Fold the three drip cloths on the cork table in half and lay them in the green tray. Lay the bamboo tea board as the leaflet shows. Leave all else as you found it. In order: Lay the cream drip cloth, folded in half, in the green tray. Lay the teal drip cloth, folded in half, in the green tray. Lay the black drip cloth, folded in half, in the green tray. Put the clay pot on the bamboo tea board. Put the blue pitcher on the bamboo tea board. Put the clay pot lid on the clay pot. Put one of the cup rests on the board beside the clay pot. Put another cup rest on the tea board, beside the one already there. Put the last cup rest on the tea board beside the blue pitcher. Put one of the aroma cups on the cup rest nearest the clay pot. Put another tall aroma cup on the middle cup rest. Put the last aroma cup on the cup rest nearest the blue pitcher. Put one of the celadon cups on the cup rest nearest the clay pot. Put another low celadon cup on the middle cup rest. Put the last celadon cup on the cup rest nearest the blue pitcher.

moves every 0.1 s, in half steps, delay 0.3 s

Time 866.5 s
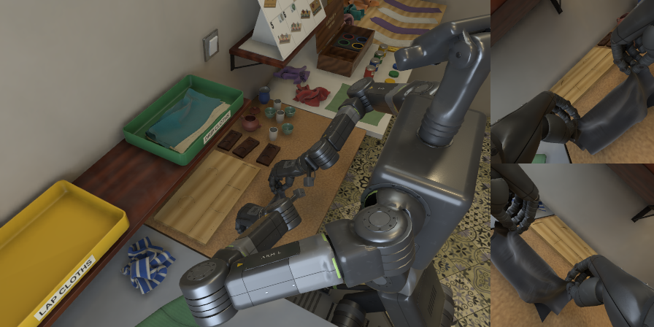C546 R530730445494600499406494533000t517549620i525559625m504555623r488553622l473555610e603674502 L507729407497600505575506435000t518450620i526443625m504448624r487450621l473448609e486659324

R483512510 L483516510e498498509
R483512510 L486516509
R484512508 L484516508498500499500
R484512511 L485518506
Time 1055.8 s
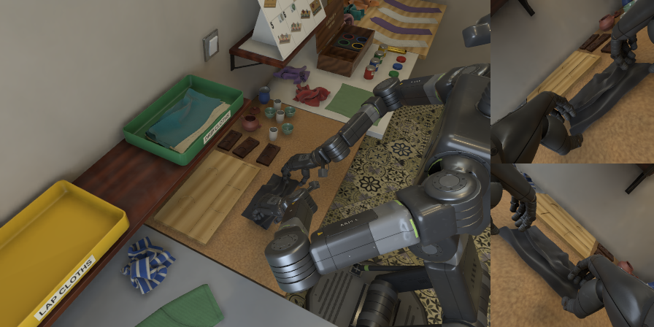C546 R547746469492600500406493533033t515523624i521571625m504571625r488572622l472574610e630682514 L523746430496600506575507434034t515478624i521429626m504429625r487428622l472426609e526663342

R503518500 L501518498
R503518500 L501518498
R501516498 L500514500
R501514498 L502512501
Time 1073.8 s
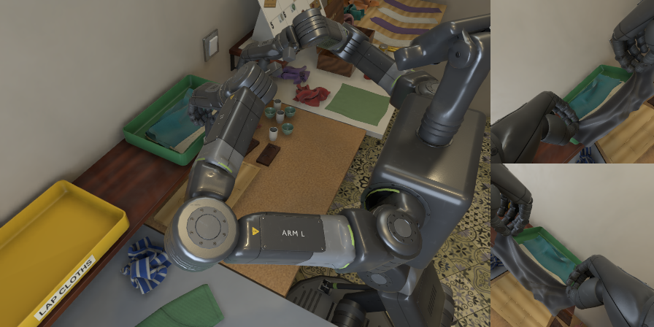C546 R504634461477597505408477532000t515544622i521557625m503554625r488550622l472553609e581630506 L481634422484597517574523436000t516457623i521444625m504445624r487449622l472447609e486608323

hold
hold
hold
hold
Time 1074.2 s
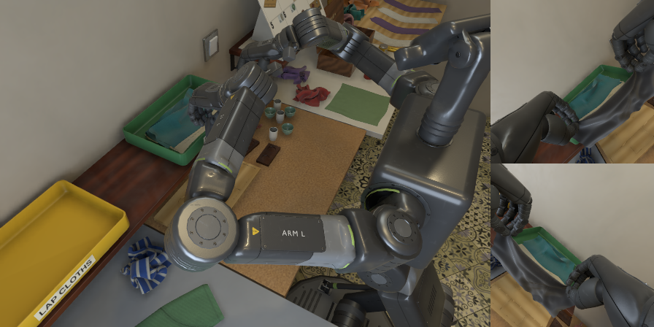C546 R504634461477597505408477532000t515544622i521557625m503554625r488550622l472553609e581630506 L481634422484597517574523436000t516457623i521444625m504445624r487449622l472447609e486608323

R497498500 L496498502500500497500
R489498504500502497500 L488498506
R478498509498500496500 L480498510497500498500
R473498512499500494500 L473498512497500498500
R470500513499500494500 L470500513497500498500e499498512
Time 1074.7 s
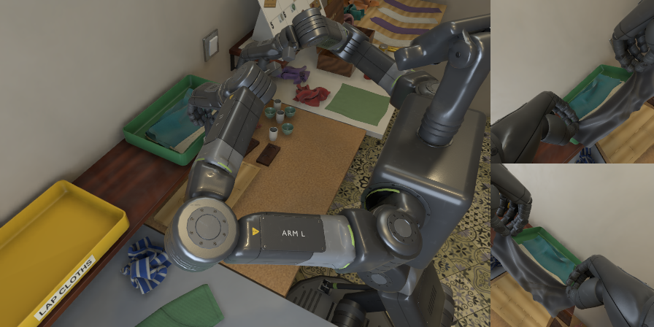C546 R504634461477597505408477532000t515544622i521557625m503554625r488550622l472553609e581630506 L481634422485598516574522436000t516457623i521444625m504445624r487449622l472447609e486609323

R470500513498500496500 L472500514498502496500e499498512
R472500511498500496500 L472500514498502496500
R474500515 L472500514498500496500
R474502515500500497500 L472502514497500498500
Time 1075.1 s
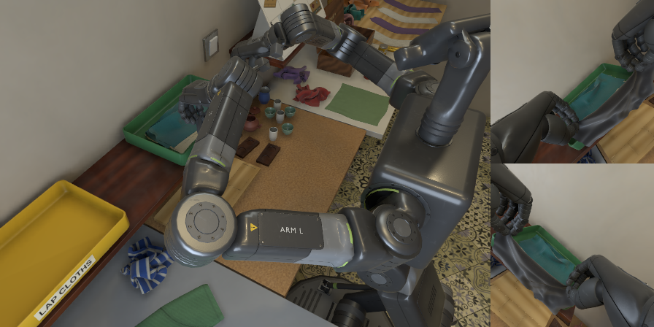C546 R498634464482598504407481533000t515544622i521557625m503554625r488550622l472553609e578629505 L475635425487598514574519436000t516457623i521444625m504445624r487449622l472447609e485609325

R474502515498500496500 L472502514497500498500
R472502514498500496500 L474502515497500498500
R474502515498500496500 L474502515497500498500
R474504515498500496500 L474504515497500498500
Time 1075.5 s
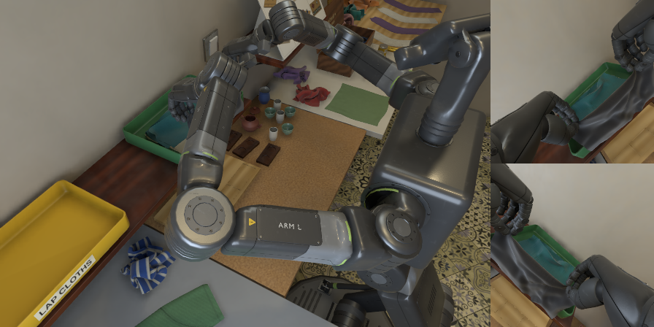C546 R492635467484599503407484533000t515544622i521557625m503554625r488550622l472553609e576629503 L469635428490599512574516435000t516457623i521444625m504445624r487449622l472447609e485609328

R474506515498500496500 L474506515498500496500
R474508515500500497500 L474508515498500496500
R474510515501500496500 L474508518497500498500
R474510515499500494500 L475510516497500498500
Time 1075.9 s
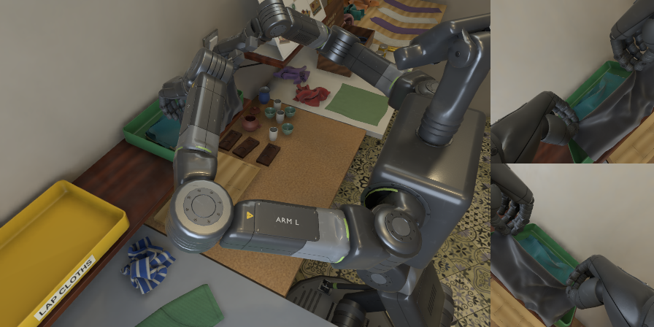C546 R487636470488599501406488533000t515544622i521557625m503554625r488550622l472553609e573629501 L464636431492599510575512435000t516457623i521444625m504445624r487449622l472447609e484610332

R474510515498500496500 L474510515497500498500
R475510516498500496500 L475512514498500496500
R476512515 L475512514497500498500
R476512515500500497500 L476512515497500498500e501502526
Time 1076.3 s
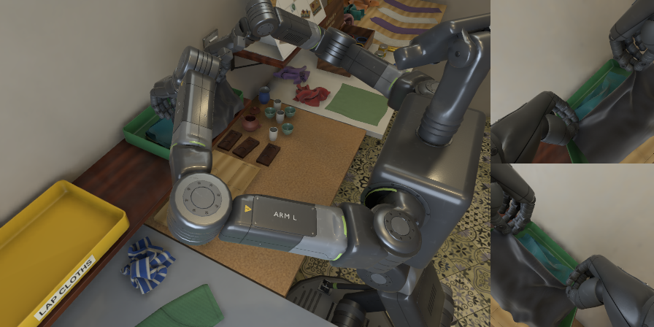C546 R481638473491600500406492533000t515544622i521557625m503554625r488550622l472553609e570629499 L458638434495600508575509434000t516457623i521444625m504445624r487449622l472447609e484611336

R476514512500500497500e487496490 L476512515497500498500e501500528
R478514513498500496500 L478512513e500504523
R478514513498500496500 L479516512498500496500
R478516513 L478518513
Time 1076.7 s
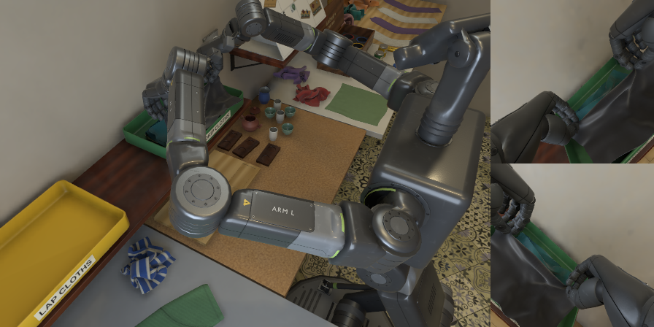C546 R476641476494600499406494533000t515544622i521557625m503554625r488550622l472553609e567630497 L453641437497600505575505434000t516457623i521444625m504445624r487449622l472447609e484613341

R479520512500500497500 L479520514497500498500
R480520513500500497500 L479520512
R480520513500500497500 L482520511497500498500
R482522511500500497500 L482520511
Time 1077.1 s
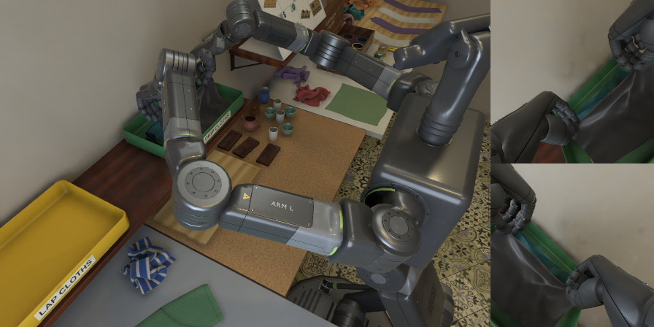C546 R471645479496600498406497533000t515544622i521557625m503554625r488550622l472553609e565629495 L448645440500600504575503434000t516457623i521444625m504445624r487449622l472447609e484614345

R483522510500500497500 L483522510497500498500
R483524510498500496500 L483524510
R484524508 L484524508497500498500
R487522508500500497500 L488522509
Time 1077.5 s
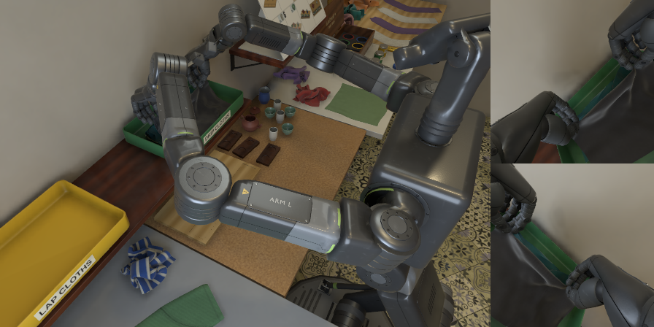C546 R467649481499600497406500533000t515544622i521557625m503554625r488550622l472553609e562630493 L444649442501600502575500434000t516457623i521444625m504445624r487449622l472447609e484616350

R490518507 L491518506500500497500
R494512505 L494514505
R496510502500500500500 L496508502
L499504502
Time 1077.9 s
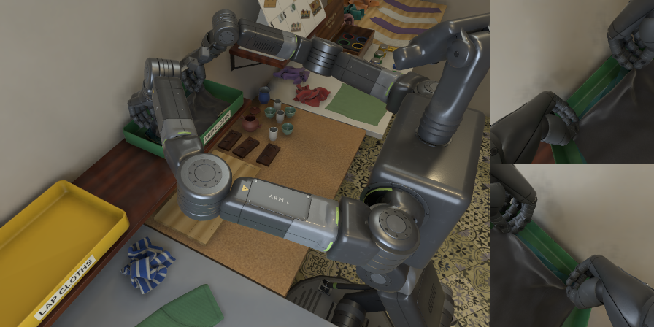C546 R463654483501600497406503533000t515544622i521557625m503554625r488550622l472553609e560632491 L440654444503600500575498434000t516457622i521444625m504445624r487449622l472447609e484619354

hold
L503498500498500499500
hold
hold
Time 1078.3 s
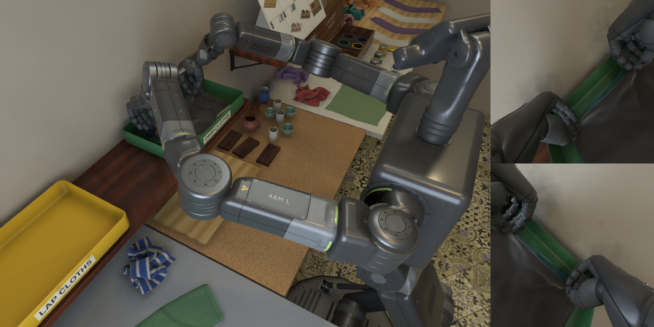C546 R462656484502600497406503533000t515544622i521557625m503554625r488550622l472553609e559633490 L439656445504600500575497434000t516457622i521444625m504445624r487449622l472447609e484620355

L502498497
R500500500 L500500497
R496504502 L494504501
R495504504498500499500t502509497i499493498r500501500 L495506504t501490496r500499500l500499500
Rt501502499i500496499m501500499r500504500l500503500 Lt500497499i500505498m500499500r500497500l500497500
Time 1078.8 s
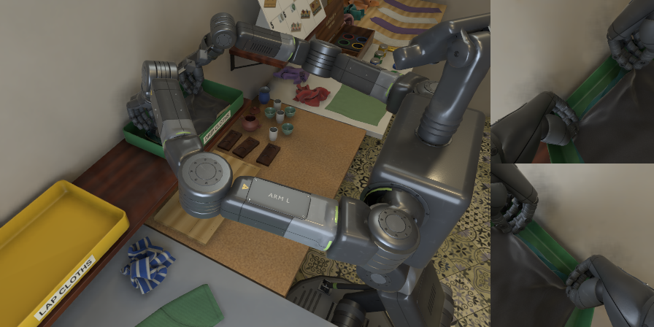C546 R462656484502600497406503533000t515544622i521557625m503554625r488550622l472553609e559633490 L439656445504600499575496434000t516457622i521444625m504445624r487449622l472447609e484620356

R501498498500500500500t500492502i500502500m501506500r500508500l501506500 Lt499507501i500497500m500495501r500492500l500493500
Rt500489502i500504500m500507500r500510500l500507500 Lt499510502i500495500m500494501r500492500l501493500
R504498498t500488503i500505501m500506501l500507500 Lt499511502i500495500r500493500l500493500
Rt500494501l500505500 Lt500506501
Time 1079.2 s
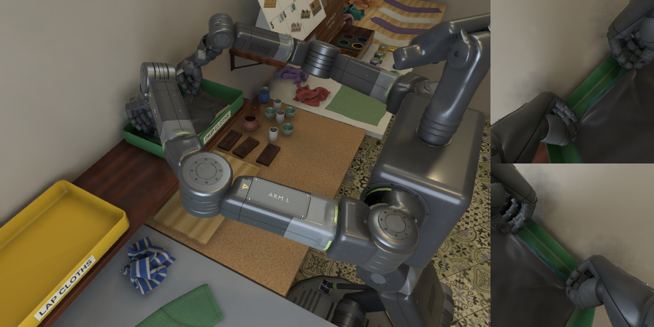C546 R461657485502600496406504533000t515544622i521557625m504554625r488552622l472553609e558633489 L438658446505600499575496434000t516457623i521444625m504445624r487448622l472446609e485621357

Ri500501500 Li500499500l500497500
Rt500501500
Rt500497500i500503500m500503500r500503500l500504500 Lt500503500i500497500m500496500r500496500l500496500
Rt500497500
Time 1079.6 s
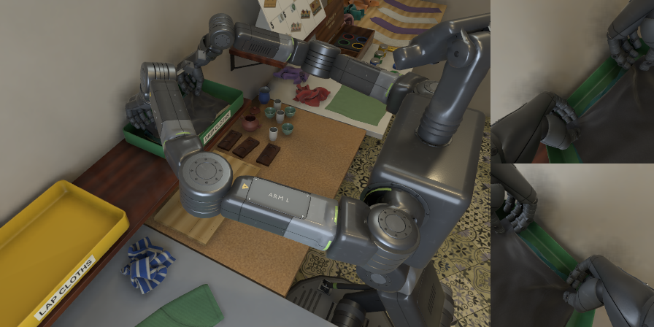C546 R461657485502600496406503533014t515532625i521561626m504561625r488561622l472562609e558633489 L438657445504600499575496434013t515467624i521439625m504439625r487439621l472438609e484621357

Lm500497500
hold
Rt500497500i500503500m500503500r500504500l500503500 Lt500503500i500497500m500497500r500497500l500497500
Rl500503500 Li500497500
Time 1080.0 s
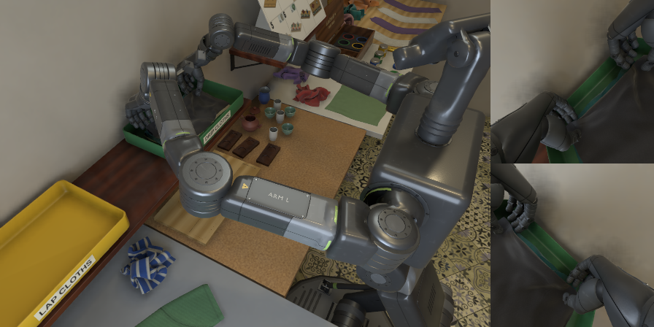C546 R461657485502600496406503533019t515530625i521564626m504564625r488564622l472566609e558633489 L438657446504600499575496434019t515470624i521436625m504436625r487436622l472434609e485621357

R503490500t500496500i500504500m500504500r500504500l500504500 L501490498502500501500t500505500i500495500m500496500r500496500l500496500
R503478500502500501500t500497500i500503500m500503500r500503500l500503500 L501478498m500497500r500497500
R503466500500500503500t500496500i500504500m500504500r500503500l500504500 L502466497t500504500i500496500m500496500r500496500l500496500
R502460497502500504500r500503500 L504460498502500504500
R505460496502500504500t500496500i500503500m500504500r500503500l500504500 L508460496t500504500i500497500m500497500r500497500l500496500e504478498
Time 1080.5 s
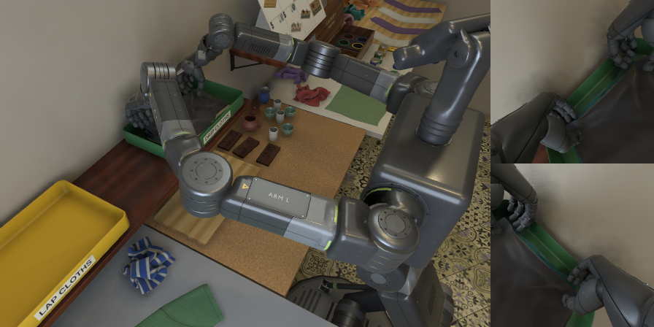C546 R461657485502600496406503533025t515527625i521567626m504567625r488568622l472570609e558633489 L438657446504600500575496434025t515473624i521433625m504433625r487432622l472430609e485621357

R510462493502500504500 L512462494504500505500
R519466492501500506500t500497500i500503500m500503500r500503500l500503500 L517466490505500504500t500503500i500497500m500497500r500497500l500497500
R524468488502500507500 L521470486505500506500
R528474486502500507500t500497500i500503500m500502500r500503500l500502500 L525472484505498506500t500503500i500497500m500497500r500497500l500498500
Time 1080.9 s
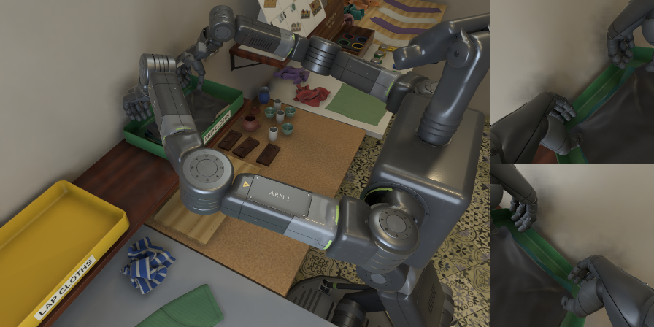C546 R461651484500600497406501533033t515523624i521571626m504571625r488572622l472574609e558630488 L438651445502600501575499434034t515477624i521429625m504429625r487428622l472426609e485617357

R528476483502500507500 L528478483504500505500
R528482483502500507500t500497500i500502500m500502500r500502500l500502500e524500521 L528482483505500504500t501503500i500498500m500498500r500498500l501498500
R529486484501500508500m500502500l500502500 L529484482506500505500
R529488484502500507500t500498500i500502500m500502500r500502500l500502500 L529488484505500506500i500498500m500498500r500498500l500498500
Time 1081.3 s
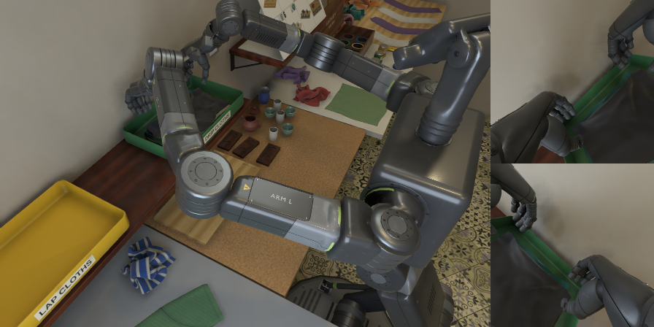C546 R465645483496600499406496533039t515520624i521574626m504574625r487575622l472577609e561629492 L442645443498600504575504434040t514480624i521426625m504426625r487425622l472423609e484614351

R528492483502500507500 L529492484505500506500t500501500i500499500m500499500
R522494487m500501500l500501500 L522494487t500501500i500499500m500499500l500498500
R517498490502500504500 L518496489503500502500l500499500
R512498494500500503500 L512496494
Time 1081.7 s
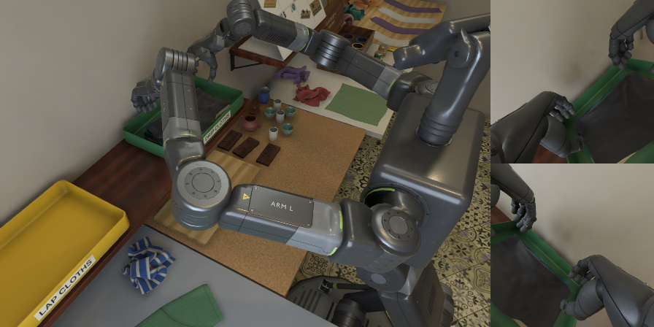C546 R470642480491600500406491533044t515517624i521576626m504577625r487577622l472579609e565629496 L447642440495600508575509434044t515483624i521424625m504423625r487423622l473421609e484614345

L508498496
hold
hold
hold
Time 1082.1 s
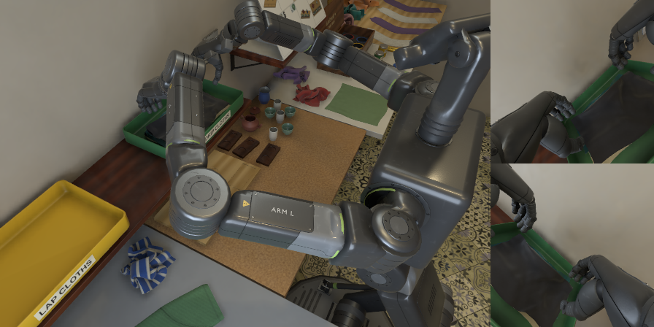C546 R473642478487599502406488533046t514517624i521577626m504577626r487578622l472580609e568630498 L450641439492599510575512435046t515484624i521423625m504423625r487422622l472420609e483614341

hold
R502496497
hold
R502496497
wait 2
R517496490502500501500t501499500i500501500m500501500r500501500l500501500 L514496491502500501500e501494488
R533494482t501498500l500502500 L532494481503502502500e501492476
R555492474502502504500i500501500m500501500r500501500 L550492467504502505500
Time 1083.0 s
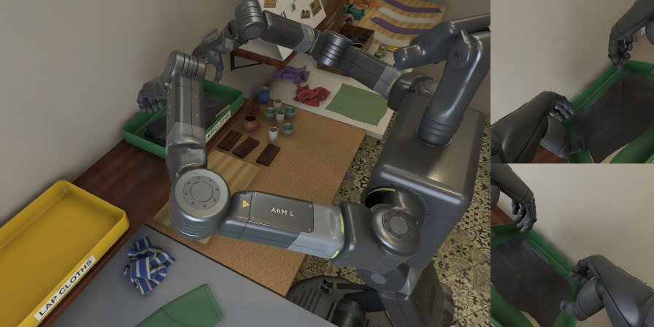C546 R473641477487599501406488533046t514517624i521577626m504577626r487578622l472580609e568630498 L450641438493599510575512435046t515484624i521423625m504423625r487422622l472420609e483614341

R568492466502502507500t500498500i500502500m500502500r500502500 L560490460504504505500
R574494465502500507500m500501500 L565492456504504505500
R571494468502500507500t500498500m500502500r500502500l500501500 L562494457505504504500
R566496475501500506500t500499500m500501500 L558498456505504504500
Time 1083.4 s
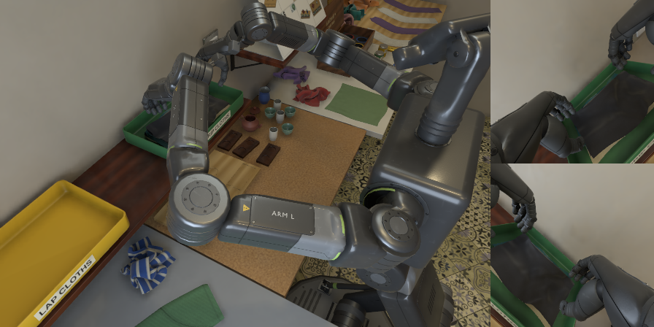C546 R478641475486599502407486533048t515515624i521578626m504578626r487579622l472581609e571631500 L455641436491599511574514434046t515484624i521423625m504422625r487422622l472420609e483613336

R561498478501500506500t500498500i500502500m500502500r500502500l500503500e536500519 L554498455505506504500e507502450
R558500483502500504500t500498500m500502500r500502500 L550500453502508504500e510500447
R556500485t500498500i500502500r500502500 L546502449500510503500e510504443
R556502489502500501500t500497500i500503500m500503500r500503500l501502500 L537508440500512503500e514512435
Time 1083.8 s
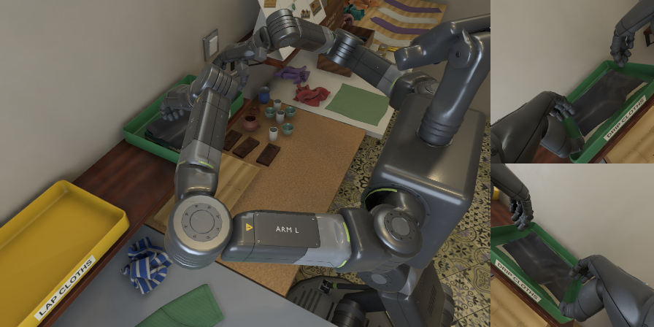C546 R492640469481598504408480533051t515514624i521580626m504580626r487581622l472582609e578633505 L467640427488598515572519433046t515484624i521423625m504422625r487422622l472420609e484613326

R555504494r500502500 L530512433500514503500
R553506500502500501500t500496500i500504500m500503500r500503500l501502500 L524516425500514503500
R552506501t500498500i500502500l500502500 L520516423499514502500
R548506503t500496500i500503500m500504500r500504500l500501500 L518516423499514502500
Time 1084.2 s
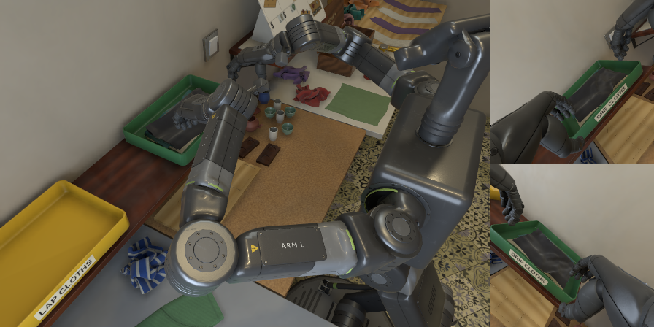C546 R503640466478597505408477533056t515511624i521582626m504582626r487583622l472585609e584633508 L476641418486597517567522429046t515484624i521423625m504422625r487422622l472420609e486614314

R544508505502500501500m500503500l500503500 L514518425500514503500
R540506507t500496500i500504500m500504500r500503500 L510520430500514500500
R535506506r500502500 L506522432498514499500
R531504508t500497500i500503500m500503500r500503500l500503499 L505524434497516498500
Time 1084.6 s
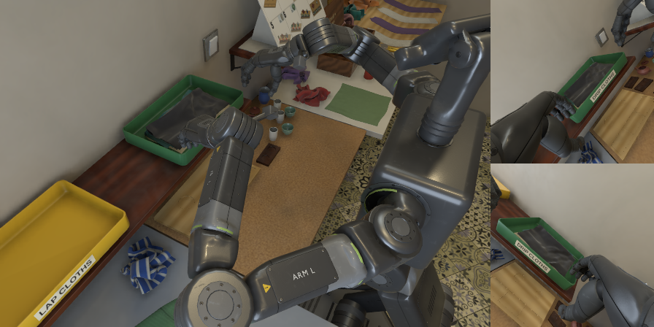C546 R512642466477597506409476533062t515508625i521586626m504586626r487586622l473588609e592634511 L479644403486597519559524423046t515484624i521423625m504422625r487422622l472420609e492620298

R528506509500500497500t500497500i500503500m500503500r500503500l500504499 L502528434496516499500
R527506510r500503500 L499530434496516499500
R527508510500500497500t500497500i500503500m500503500r500503500l500502499 L496532435497516498500
R526508512500500497500 L495534434497516498500
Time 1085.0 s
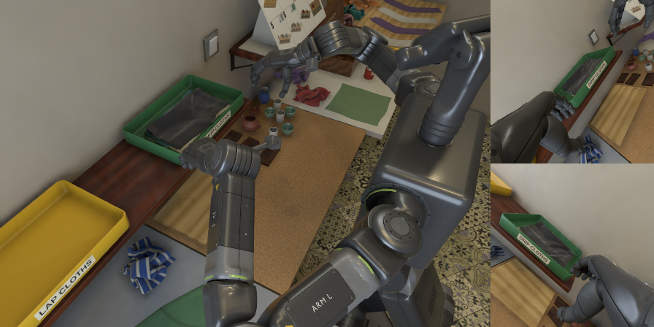C546 R519643468476597507409475533070t515504625i521589626m504590625r487590622l473591609e598635513 L481649389488597520551523417046t515484624i521423625m504422625r487422622l472420609e501626283

R523508512t500497500i500503500m500503500r500503500l500503499 L494534435497516498500
R522508514500500497500 L491536436496518499500
R524508515t500497500i500503500m500503500r500503500l499505498 L487536438497518498500
R525510516500500497500 L484536438497516498500
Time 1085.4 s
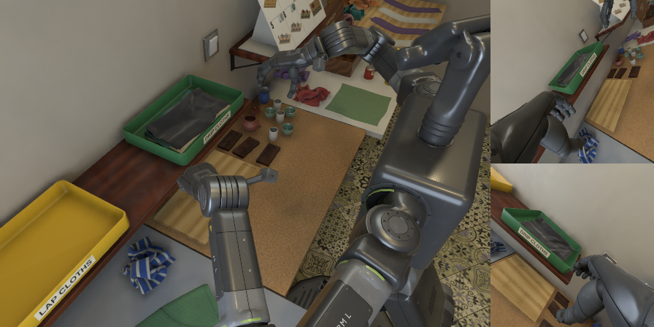C546 R524645469478597506408477533077t515501625i521593626m504593626r487593622l473592608e604636514 L480655376491598519542521412046t515484624i521423625m504422625r487422622l472420609e513630272

R525510516t500497500i500503500m500503500r500503500l500503498 L482534441496516499500
R524512518500500497500t500497500m500503500r500503500 L482534441493518500500
R526514519t500497500i500503500m500503500r500503500l500503498 L480534443493520500500
R524518521500498497500t500497500i499503500m500503500r500503500l499505498 L478534443494520498500
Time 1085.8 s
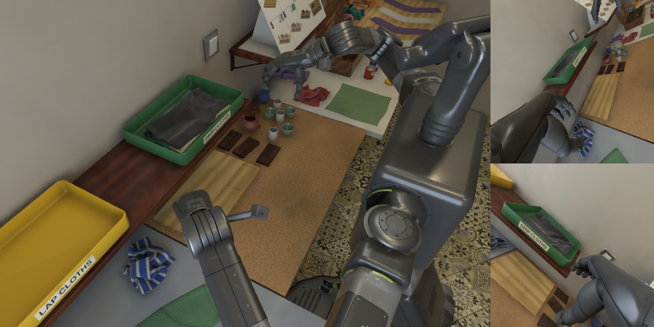C546 R529647472479598506408478533083t515498625i521596626m504596626r487597622l472597606e611637515 L478663364494598518532519407046t515484624i521423625m504422625r487422622l472420609e523633265

R526520522500500497500t500497500i499503500m500503500r500503500l499506497 L475534444494518498500e505506496
R523518522498500496500t500497500i500502500m500503500r500503500 L476532449493516500500e500506500
R520516520t500498499i500502499m500503499r500503500l500504498 L478526459493514500500e496504502
R515512516500500497500m500502500 L483518470496512499500e496500502
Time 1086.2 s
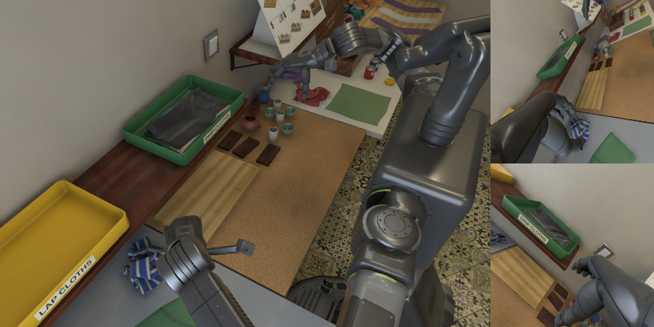C546 R534650475481598506408480532091t515494624i521600626m504600626r487600622l473597606e619637515 L474669352497599515520515403046t515484624i521423625m504422625r487422622l472420609e527633262

R512510511e525492496 L487514478496508499500e496500502
R505504506i500501500 Le499500502
R502500504 L497500498
hold
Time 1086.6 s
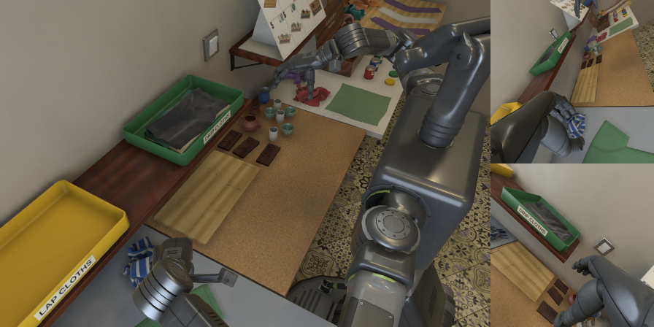C546 R538653479483598506407482533096t515491624i521603625m504603625r487604622l472602604e627638515 L470675343499599511510511401046t515484624i521423625m504422625r487422622l472420609e527634262

hold
hold
hold
hold
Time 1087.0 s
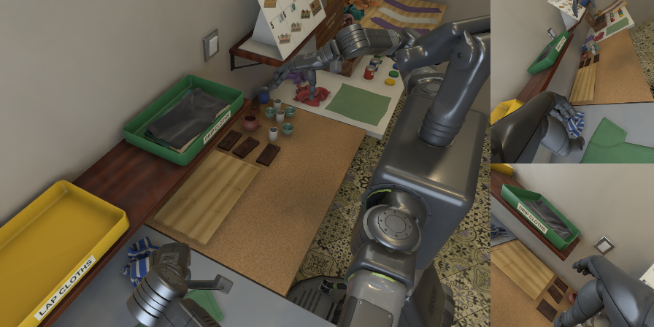C546 R539654480483598506407482533096t515491623i521604625m503604626r487604622l472603603e629637514 L469676341499599510509510401046t515484624i521423625m504422625r487422622l472420609e527634262

R496500505 L498500503
hold
hold
L499498502
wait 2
R502502501 L502500501
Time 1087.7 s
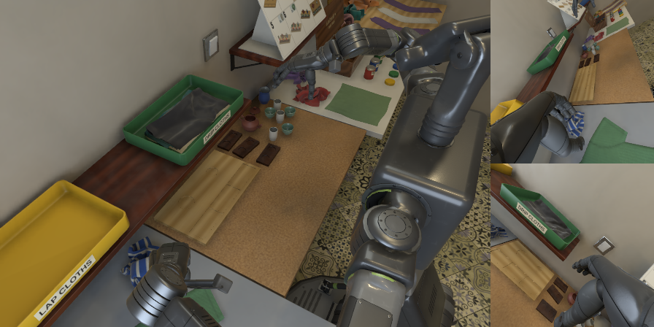C546 R538654480483598506407482533096t515491623i521604625m503604626r487604622l472603603e629637514 L469676341499599510509510401046t515484624i521423625m504422625r487422622l472420609e527634263

R500510503e497516500 L500508503e500506500
R499520502e494534501 L499520502e500514500
R499534502e492548501 L499532502e499524502
R499542502e494552501 L499540502e500528500
R500554503e497556500 L502554501e500532500
R499550502e494556501 L502550501e499536502
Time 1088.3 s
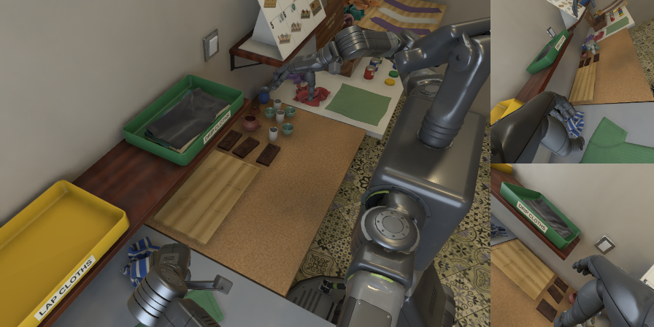C546 R538656480483598506407482533096t515491623i521604625m503604626r487604622l472603603e629640514 L469678341499600510509510401046t515484624i521423625m504422625r487422622l472420609e527635263

R499544502e493550502 L499542502e499536502
R499544502498500499500e493552502 L499540502e499538502
R500540503e493548502 L499540502e499536502
R499540502e493548502 L499540502e499536502
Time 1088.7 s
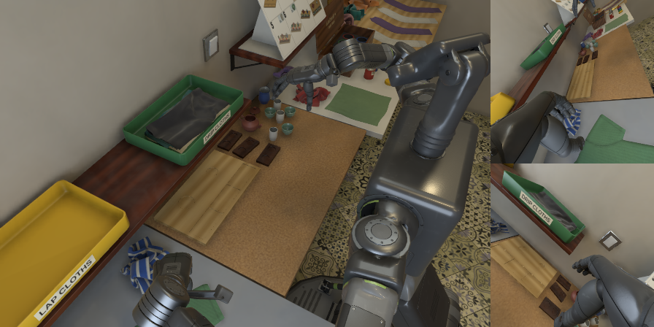C546 R538666480483598506407482533096t515491623i521604625m503604626r487604622l472603603e628651514 L469688341499600510509510401046t515484624i521423625m504422625r487422622l472420609e527641263

R499536502e495542504 L499536502e499532502
R499538502e495542504 L499536502e499532502
R500538503e495544504 L500538500500500497500e498532503
R500540503e492546504 L500540503e498534503
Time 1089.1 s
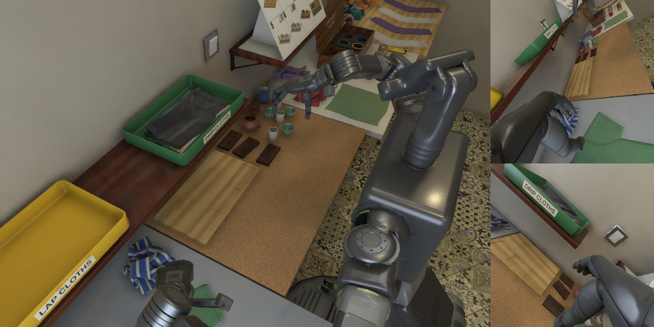C546 R538674480484599505407483533096t515491623i521604625m503604626r487604622l472603603e627661515 L469696341499599510509510401046t515484624i521423625m504422625r487422622l472420609e527648263

R499544502e491550506 L500544503e499538502
R499546502e491552506 L500546503e500538503
R499546502e491554506 L499544502e502538501
R499548502e491552506 L499544502e500536503
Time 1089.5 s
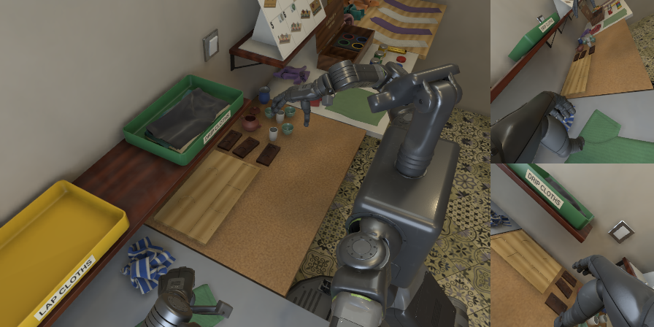C546 R538682480484599505407483533096t515491623i521604625m503604626r487604622l472603603e626669516 L469704341500599510509510401046t515484624i521423625m504422625r487422622l472420609e526654263

R498548503500500497500e488550506 L499540502e500536503
R494550505498500496500e488548506 L500538500e500532503
R492552507498500496500e488548506 L500536500e502530504
R490562507496500495500e490552507 L502540501e502530504
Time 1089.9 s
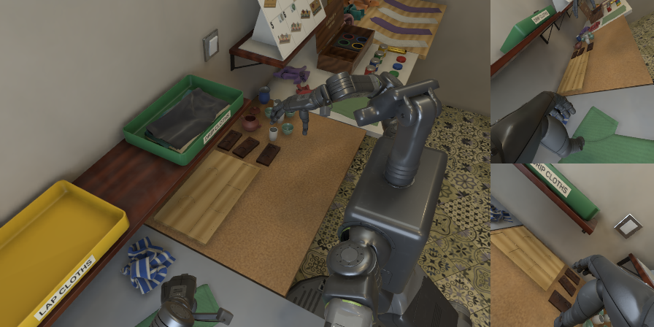C546 R538691480484599505407483533096t515491623i521604625m503604626r487604622l472603603e624680517 L468713342500599510509510401046t515484624i521423625m504422625r487422622l472420609e526662264

R490568507496500495500e488556506 L502540501e504530505
R490562507496500495500e484554508 L502534501e505530504
R494544505498500496500e481548508 L500524500e506528505
R498524503e488528506 L500512500500502503500
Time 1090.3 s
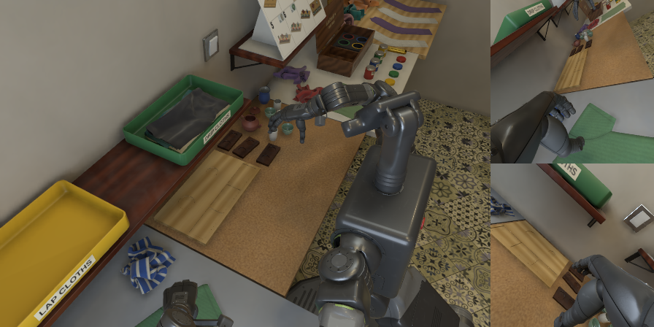C546 R537702481486599504407486533096t515491623i521604625m503604626r487604622l472603603e622689518 L469721341500599510509510401046t515484624i521423625m504422625r487422622l472420609e527668264

L500500500
hold
hold
hold
